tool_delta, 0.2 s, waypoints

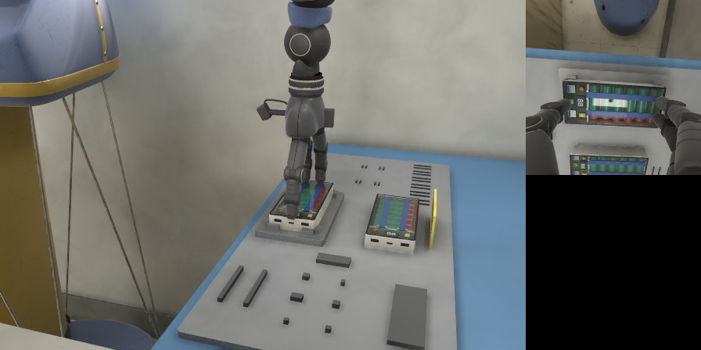R 75 367 887, 1 100 2, 30 -2 95, 141, tips 0 -83 176, 15 80 178, -15 80 178. Base. Camera 433, 0 36 93, 100 0 0

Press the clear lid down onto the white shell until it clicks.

R500499507501500500500t500501500i500501500m500501499 B500500500
